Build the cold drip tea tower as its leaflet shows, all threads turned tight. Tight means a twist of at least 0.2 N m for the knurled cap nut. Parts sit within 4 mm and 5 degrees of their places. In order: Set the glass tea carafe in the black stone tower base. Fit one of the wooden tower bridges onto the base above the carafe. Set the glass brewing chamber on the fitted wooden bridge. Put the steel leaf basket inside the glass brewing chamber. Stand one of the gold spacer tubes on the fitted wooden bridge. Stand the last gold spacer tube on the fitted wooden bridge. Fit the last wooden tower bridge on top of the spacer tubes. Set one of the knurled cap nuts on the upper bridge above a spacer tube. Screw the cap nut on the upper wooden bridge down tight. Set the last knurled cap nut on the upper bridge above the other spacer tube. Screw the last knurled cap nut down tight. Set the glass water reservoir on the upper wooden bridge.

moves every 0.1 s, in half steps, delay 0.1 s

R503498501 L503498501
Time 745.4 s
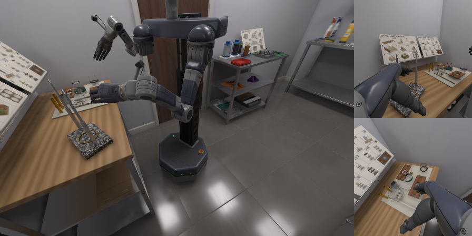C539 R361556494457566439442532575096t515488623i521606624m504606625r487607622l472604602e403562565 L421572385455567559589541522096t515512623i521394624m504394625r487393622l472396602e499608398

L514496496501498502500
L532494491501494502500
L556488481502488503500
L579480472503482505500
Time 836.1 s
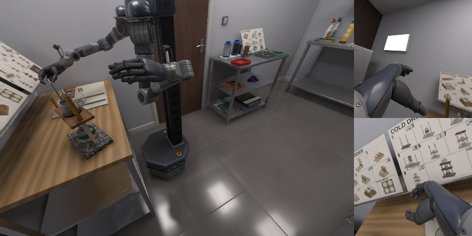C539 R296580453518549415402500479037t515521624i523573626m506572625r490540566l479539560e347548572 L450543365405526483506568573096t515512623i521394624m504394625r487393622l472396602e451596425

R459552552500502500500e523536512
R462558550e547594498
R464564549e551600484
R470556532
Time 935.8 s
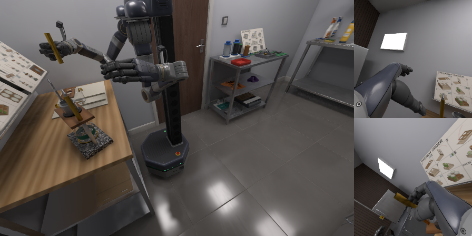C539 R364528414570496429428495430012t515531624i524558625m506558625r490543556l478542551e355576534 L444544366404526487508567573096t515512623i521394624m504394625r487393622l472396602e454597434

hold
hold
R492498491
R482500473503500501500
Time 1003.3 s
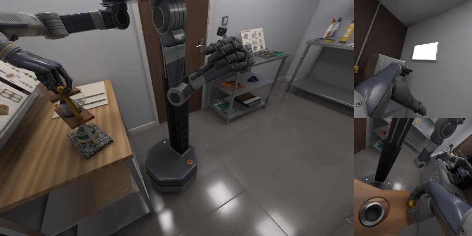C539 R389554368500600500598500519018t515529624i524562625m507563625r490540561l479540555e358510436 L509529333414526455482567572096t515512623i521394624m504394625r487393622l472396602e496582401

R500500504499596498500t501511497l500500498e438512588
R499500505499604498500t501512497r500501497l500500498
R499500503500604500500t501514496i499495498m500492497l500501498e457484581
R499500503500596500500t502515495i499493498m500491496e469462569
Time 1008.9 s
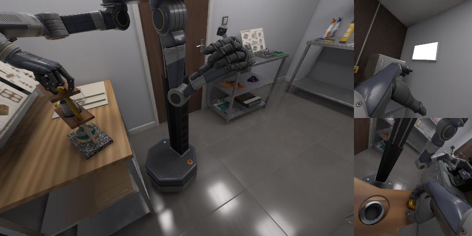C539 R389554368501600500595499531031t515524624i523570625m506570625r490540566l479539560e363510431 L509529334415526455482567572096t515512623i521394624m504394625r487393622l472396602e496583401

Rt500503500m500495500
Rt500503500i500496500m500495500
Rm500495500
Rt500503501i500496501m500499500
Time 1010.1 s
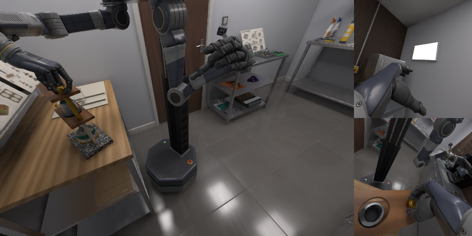C539 R389554368500600500598500517019t515529624i524563625m507563625r490540561l479540555e358510437 L509529333415526455482567572096t515512623i521394624m504394625r487393622l472396602e496582401

R498500504499598498500t503515495m499492497l500500498e439514589
R498498504499604498500t503516495i499493498r500501497l500501498
R500498504500602500500l500501498e458484583
R502498503500596500500i498492498m500491497e471456566
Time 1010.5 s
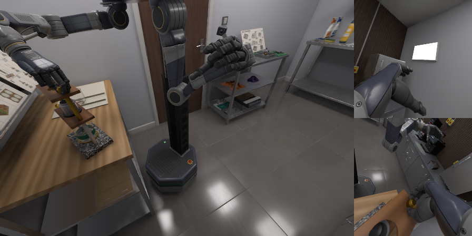C539 R389554368500600500585500447018t515530624i524563625m506563625r490541558l479541552e347510455 L509529334415526455482567572096t515512623i521394624m504394625r487393622l472396602e495582401

R502498503497590499500r499501499l500501499e483432550
R500498504497582499500
R502500503500574500500e508420509
R502500503500570500500t503515496r500502499
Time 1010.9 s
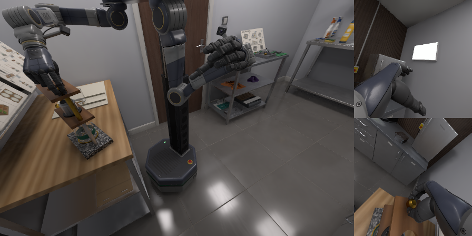C539 R389554368500600500534500406018t515530624i524563625m506563625r490541556l478542551e345494462 L509529334415526455482567572096t515512623i521394624m504394625r487393622l472396602e496582401

R500500504500570500500e518452483
R502500503501572502500
R501500502501576502500
R500500504501586502500
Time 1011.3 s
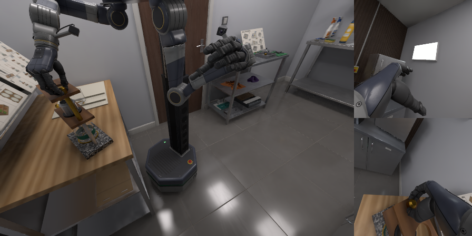C539 R389554368500600500481500402018t514530624i524563625m506563625r490543556l478542551e350485456 L509529334415526455482567572096t515512623i521394624m504394625r487393622l472396602e496582401

R500500504501600502500e549482422
R501500502501606502500
R501500502501606502500e565500413
R501500502501606502500
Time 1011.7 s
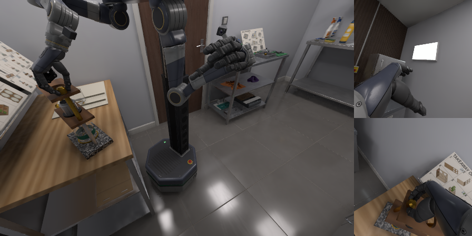C539 R389554368500600500419500441018t515529624i524563625m506563625r490543556l478542551e361482439 L509529334415526455482567572096t515512623i521394624m504394625r487393622l472396602e496582401

R499500503501602502500e564518427
R500500504503578501500t504516496
R500500504503552501500
R500500504500526500500
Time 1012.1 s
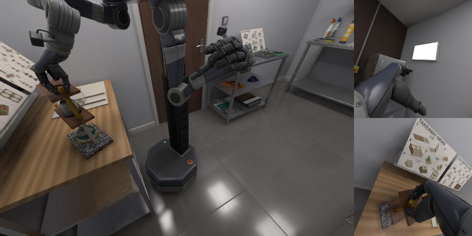C539 R389554368500600500400500502018t515529624i524563625m506563625r490543556l478542551e371486428 L509529333415526455482567572096t515512623i521394624m504394625r487393622l472396602e496582401

R500500504500508500500
Rt505516495
hold
hold
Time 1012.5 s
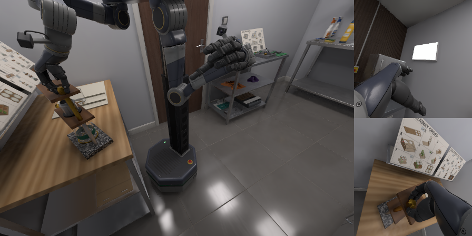C539 R389554368500600500400500510018t515529624i524563625m506562625r490543556l478542551e372487427 L509529334415526455482567572096t515512623i521394624m504394625r487393622l472396602e496582401

hold
R499500503500496500500t502510497i499495498m500495498
R499500503500490500500t500502500i500499500m500499500
R499500503498470501500t500499500i500501500m500501500
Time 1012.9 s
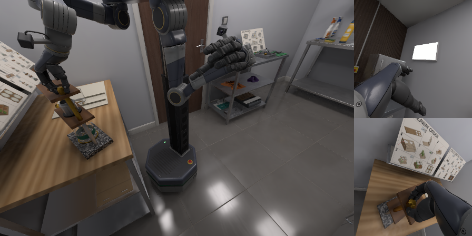C539 R389554368500600500400500507019t516529624i524563625m506562625r490543556l478542551e371486428 L509529334415526455482567572096t515512623i521394624m504394625r487393622l472396602e496582401

R501500502498448501500t500498500i500502500m500503500e473482530
R501500502500424500500t499497500i500503500m500504500
R499500503500406500500t499495500i500505500m500507500r500499501l500499501e446484562
R499500505500398500500t499494500i500505500m500507500r500499502l500500503e438490576
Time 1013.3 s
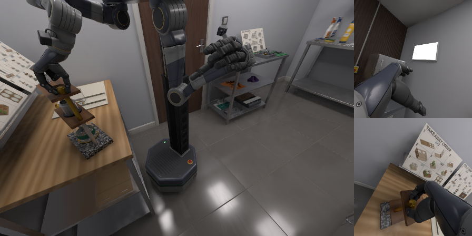C539 R389554368500600500408500462024t516527624i524566625m506566625r490543556l478542551e362483438 L509529334414526455482567572096t515512623i521394624m504394625r487393622l472396602e496582401

R500500507500398500500t499495500i500504500r500498506l500499504e439498582
R500500504499400498500t499496500i500503500m500503500r500499504l501497504
R499500503499402498500m500501500r500499507l501498505e450524576
R499500503499412498500t499500500m500499500l501499504
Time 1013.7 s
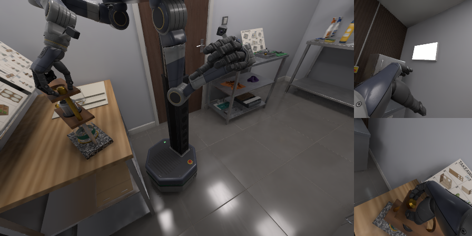C539 R389554368500600501460500408036t515521624i524571625m506572625r490541561l478539556e351484455 L509529334414526455482567572096t515512623i521394624m504394625r487393622l472396602e496582401

R501500502499422498500t500506500i500498500m500497500
R501500502499428498500t501513498i500494499m500495499r500500499l500501499e478544529
R499500503497430499500t501518496i499492499m500493498r500500497l501500497
R498500501498430501500t501512497l501500497
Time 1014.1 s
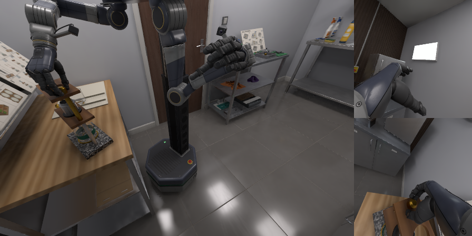C539 R389554368500600500518500402024t516529623i523568625m506568625r490541564l478540558e345494462 L509529334414526455482567572096t515512623i521394624m504394625r487393622l472396602e496582401

R498498501500428500500t499492501i500504501m500504501r500500502l500500502
R500498500500420500500t498490502i501506501r500500502l500500502
R502500499500412500500t497489502m500505502r500500502
R503500501500406500500t499497500i500501500m500501500r500500502l500500501
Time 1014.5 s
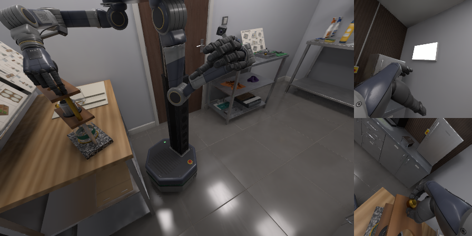C539 R389554368500600500569500428032t515524624i524570625m506570625r490540565l479539558e346509457 L509529334415526455482567572096t515512623i521394624m504394625r487393622l472396602e496582401

R501502502500400500500e540520423
R499502503500398500500r500500501
R499500503501398502500t500501500
R502500503501418502500e561484422
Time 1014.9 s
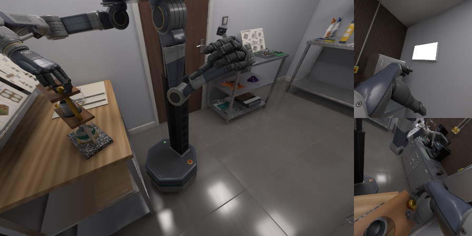C539 R389554368501600500600499495033t515523624i523570625m506570625r490540566l478539559e357511438 L509529334415526455482567572096t515512623i521394624m504394625r487393622l472396602e496582401

R502500503501444502500
R500500504501470502500t499500500
hold
R498500504498498501500
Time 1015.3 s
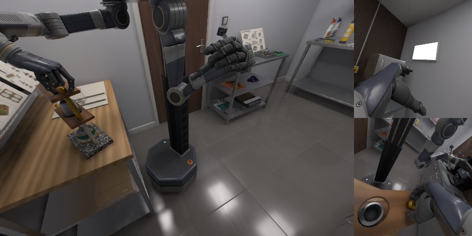C539 R389554368501600501595499531032t516523624i523570625m506570625r490540566l478539559e363509431 L509529333415526455482567572096t515512623i521394624m504394625r487393622l472396602e495582401

hold
Rt499500501
hold
Ri501500500
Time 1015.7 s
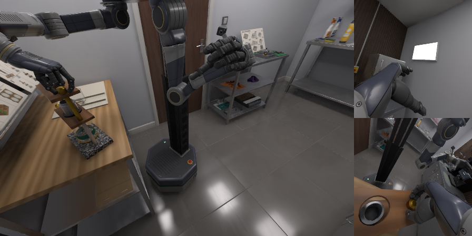C539 R389554368501600500595499532032t515524625i523570625m506570625r490540566l478539559e363509431 L509529334415526455482567572096t515512623i521394624m504394625r487393622l472396602e495582401

hold
Rt500507499i500495500m500496500
hold
Ri500495500m500496500
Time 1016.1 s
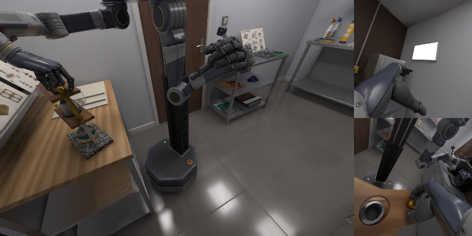C539 R389554368500600500595500532025t515527624i524567625m506567625r490540566l478539559e363509431 L509529334415526455482567572096t515512623i521394624m504394625r487393622l472396602e495582401

Rt500499500i500495500m500496500
Rt500499500i500495500m500496500
Ri500497500m500496500
Ri500501500m500496500
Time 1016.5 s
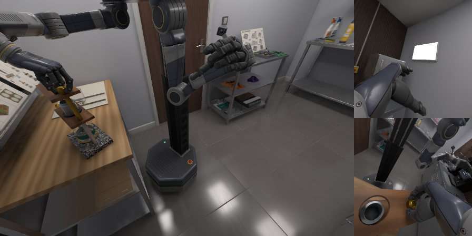C539 R389554368500600500595500532021t515526625i524563626m506563625r490540566l478539559e363509431 L509529334415526455482567572096t515512623i521394624m504394625r487393622l472396602e495582401

Rm500498500
Rt500507499i499496499m500499499r500500499
Rt501513497i499491498m500496498r500500497l501500498
Rt501518495i498489497m500492497
Rm500492497r500500497l501500497
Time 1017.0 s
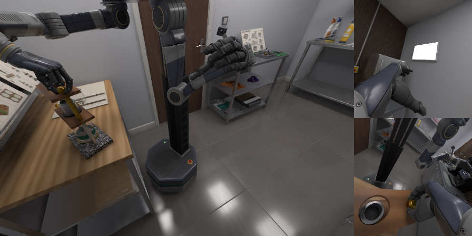C539 R389554368500600500595500531018t515529624i524562626m506562625r490540564l479539558e363509431 L509529334415526455482567572096t515512623i521394624m504394625r487393622l472396602e495582401

R500500504500508500500i498490497m499492497r500500497
R499500503500528500500r500500497l501500498
R499500503500552500500t502517495r500500497l500500498e459506545
R499502503500580500500
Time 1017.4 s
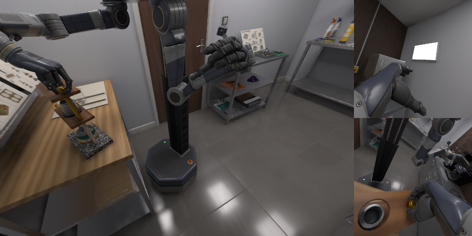C539 R389554368500600500599500511018t514529624i524561626m505562625r490540561l479539555e358510437 L509529334414526455482567572096t515512623i521394624m504394625r487393622l472396602e496582401

R499502503500598500500r500500497l500500498e439512589
R499500503497604499500
R499502503497602499500t503517495r500501498l500501498e456482586
R499500503499594498500
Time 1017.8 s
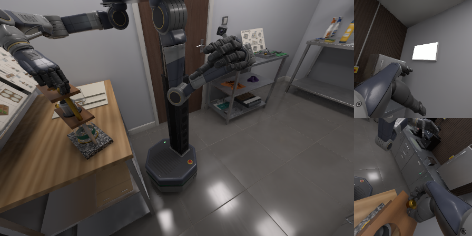C539 R389554368500600500580500439017t514529624i524561625m505562625r490540558l479540553e347510455 L509529334414526455482567572096t515512623i521394624m504394625r487393622l472396602e496582401

R499500503500588500500e483434550
R499502503500580500500r499501499l500501499
R500502504500574500500e507418512
R500502504500572500500
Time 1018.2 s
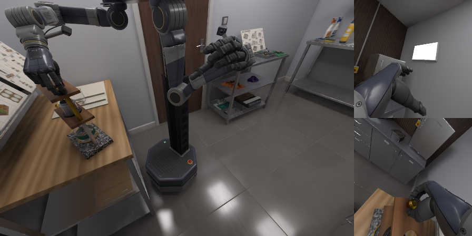C539 R389554368500600500530500404017t514529624i524561626m505562625r490542557l478541551e345494462 L509529334415526455482567572096t515512623i521394624m504394625r487393622l472396602e496582401

R500502504500570500500t504517495m500492496r500501499l500501499e517450485
R500502504501572502500e518474471
R500502504501574502500
R500502504501586502500e535472442
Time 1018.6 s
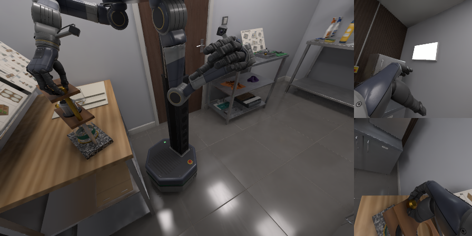C539 R389554368500600500476500403017t513529624i524561626m505562625r490542556l478542551e350486457 L509529334415526455482567572096t515512623i521394624m504394625r487393622l472396602e496582401

R500502504501600502500
R500502504501606502500e560484413
R500502504501606502500
R500502504503606501500e567512416
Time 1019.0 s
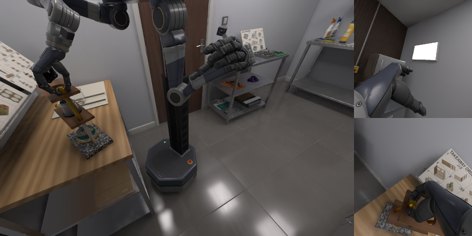C539 R389554368500600499415500447017t513529624i524561626m505562625r490542556l478542551e361482440 L509529334415526455482567572096t515512623i521394624m504394625r487393622l472396602e496582401

R500502504503602501500
R503502505503582501500t505517495m500491497r500501500
R503502505503556501500e536518463
R503502505503528501500
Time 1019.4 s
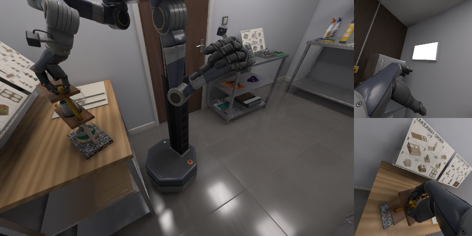C539 R389554368500600499400500506017t514529624i524561625m506562625r490543556l478542550e371486428 L509529334415526455482567572096t515512623i521394624m504394625r487393622l472396602e496582401

hold
hold
hold
R503502505502496499500t503509498i499494498m500495498
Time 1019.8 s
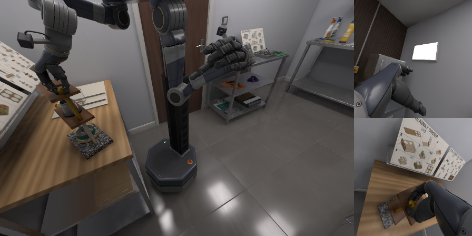C539 R389554368499600500400499509017t514529624i524561626m506562625r490543556l478542550e372486427 L509529334415526455482567572096t515512623i521394624m504394625r487393622l472396602e496582401

R503502505502490499500t500501500i500499500m500499500
R503502505502470499500t500499500i500501500m500501500
R502502503502448499500t499497500i500503500m500503500e472486528
R502502503502422499500t499496500i500503500m500504500
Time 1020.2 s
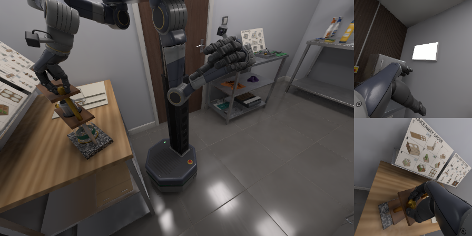C539 R389554368500600500401500488021t515527624i524563626m506564626r490543556l478542550e368485431 L509529334415526455482567572096t515512623i521394624m504394625r487393622l472396602e496582401

R502502503500404500500t499494500i500508500m500507500r500499502l500499501e444482566
R501502506500398500500t499494500i500508500r500498504l500499503
R501502506501396502500t500495500i500508500m501504500r500497505l501498506e440500579
R500502504500398500500t500496500m501502500r500499506l501499504
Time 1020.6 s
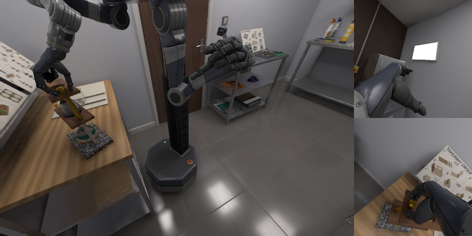C539 R389554368500600500436500423034t515522624i523571625m506570625r490541560l478541554e356482446 L509529334415526455482567572096t515512623i521394624m504394625r487393622l472396602e496582401

R500502504500400500500e451522575
R500502504500410500500t500501500i500500499r500500505l501499504
R500502504500422500500t500506499i500497499m500497499r500500502
R501502502500426500500t501513498i500494499m500494498r500500499l501500500
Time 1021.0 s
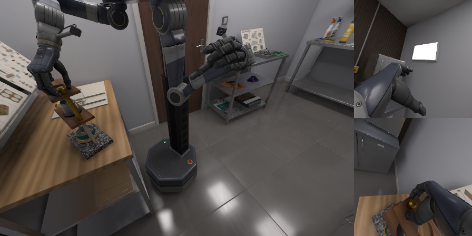C539 R389554368500600500497500400034t516522624i523572625m506570625r490540566l479539559e348488460 L509529334415526455482567572096t515512623i521394624m504394625r487393622l472396602e496582401

R498502501500428500500t501517496i499492499m500492498r500500497
R498500501500428500500t501514497i499493499r500500497l500500497
R498500501499426498500t498493502i501502501m500505502r500500502l500500502
R500500500499420498500t497490502i501504501m500507502r500500502l500500502
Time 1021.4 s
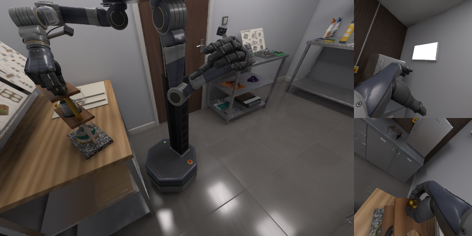C539 R389554368500600500550500413021t518530623i523567624m506566624r490540563l479539557e345503461 L509529334415526455482567572096t515512623i521394624m504394625r487393622l472396602e496582401

R500500500500414500500t496489502m500507502r500500502l500500502
R501502502500406500500t497492501m500503500r500500501l500500501e528538437
R501502502500398500500
R501502502500396500500t497497500m500499499e553500408
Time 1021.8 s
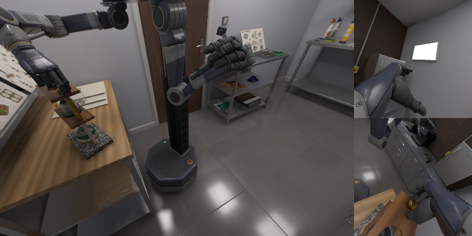C539 R389554368500600500594500466036t515520625i524571625m506572625r490540566l479539559e350512449 L509529334415526455482567572096t515512623i521394624m504394625r487393622l472396602e495581401

R502502503500398500500m500498500
R501502502500416500500t497499500
R502502503502442499500t498500500
R500502504502468499500t498501500i500499500
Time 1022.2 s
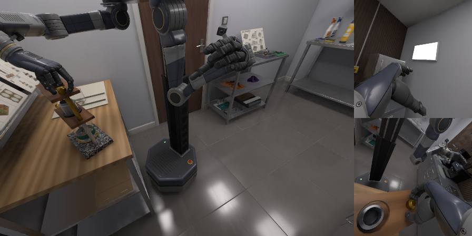C539 R389554368501600500596500526036t515519625i524571625m506570625r490540566l479539559e361510433 L509529333415526455482567572096t515512623i521394624m504394625r487393622l472396602e496582401

R500502504t498502500
Rt499503500
Rt499503500
Rt500505500i500498500m500498500
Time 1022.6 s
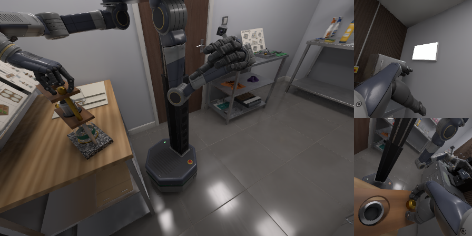C539 R389554368501600500595499531035t514520625i524570625m506570625r490540566l479539559e363510431 L509529334415526455482567572096t515512623i521394624m504394625r487393622l472396602e496582401

Rt501507499i500495500m500495500
Rt501508499m500495500
Ri500495500m500495500
Rt501505500i500495500m500495500
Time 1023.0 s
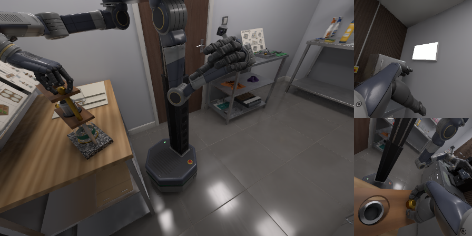C539 R389554368501600500595499531024t515526624i524565625m506565625r490540566l479539559e363510431 L509529334415526455482567572096t515512623i521394624m504394625r487393622l472396602e496582401

Rt500504500i500495500m500495500
Rt500505500i500497500m500499500
Rt501503499m500498499
Rt501513496i499494498m500494497r500500499l500500499
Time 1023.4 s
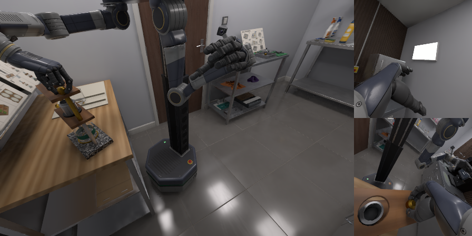C539 R389554368501600500595499531021t515527625i524563626m506563626r490540566l479539559e363510431 L509529334415526455482567572096t515512623i521394624m504394625r487393622l472396602e496582401

Rt502521493i498490496m499490495r500500497l500500497
Rt502525492i498488496m499488495
R500502504500516500500i498488496r500500497l501501497
R500502504501538502500r500500497e469504534
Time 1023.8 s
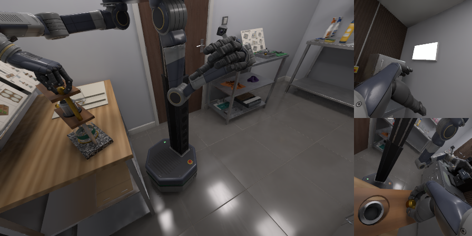C539 R389554368500600500596500526017t514529624i524562625m506561625r490540563l479540556e361510432 L509529334415526455482567572096t515512623i521394624m504394625r487393622l472396602e496582401

R500502504500566500500t503523492l501501498
R500502504500592500500t505523492r500500497l500500498e438512583
R500502504500604500500
R500502504499606498500r500501497l500500498e451492589
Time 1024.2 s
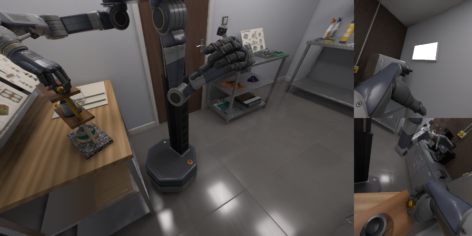C539 R389554368499600500594501465017t513529624i524561625m506561625r491540559l479540554e350511449 L509529334414526455482567572096t515512623i521394624m504394625r487393622l472396602e496582401

R500502504499600498500
R502502503499590498500e479446554
R502502503499584498500t506523492r499501499l500501499
R502502503500578500500e501424521
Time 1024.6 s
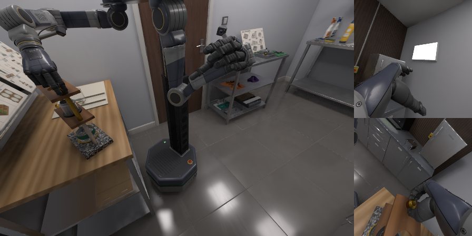C539 R389554368500600499549500413017t513530624i524561625m506561625r490541557l479541552e345501462 L509529334415526455482567572096t515512623i521394624m504394625r487393622l472396602e496583401

R502502503500572500500
R503502505500572500500r500501499
R503502505500572500500e519460477
R503502505500572500500
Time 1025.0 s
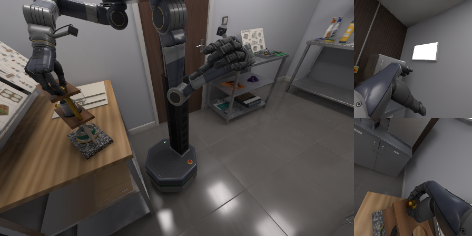C539 R389554368500600500497500400017t513530624i524561625m506562625r490542556l478541551e348487460 L509529334415526455482567572096t515512623i521394624m504394625r487393622l472396602e496582401

R503504505500580500500
R502504503502594499500e544472430
R502504503502604499500t508523493i497488496
R504504502501606502500e563496410
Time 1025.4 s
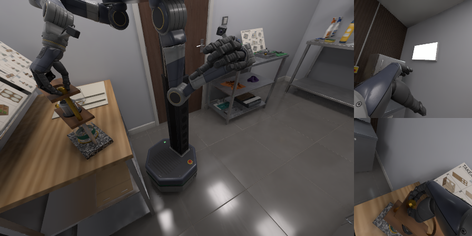C539 R389554368501600500435500424017t513530624i524561625m506562625r490543556l478541551e356482446 L509529334415526455482567572096t515512623i521394624m504394625r487393622l472396602e496582401

R504502502501606502500
R502504503501608502500e566518419
R502504503501596502500
R505502504501570502500
